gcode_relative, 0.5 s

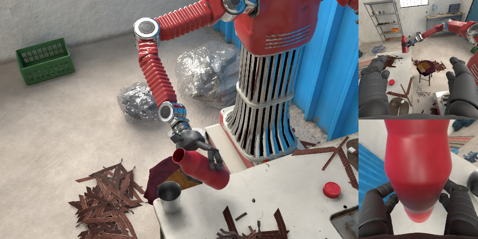R 619 -581 905, 95 12 -29, -8 -79 -61, 49, tips 18 -33 145, 18 32 146, -18 37 146, -18 -36 146. L 476 45 1179, -8 -95 -31, -99 12 -11, 126, tips 18 74 147, 18 -74 147, -18 -74 147, -18 74 147. Camera 1238 -830 1816, -68 19 -71, 33 94 -6

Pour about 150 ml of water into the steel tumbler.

T1 G91 G1 X1.0 Y2.6 Z-3.2 A2.3 B-0.2 C0.0 S34.2
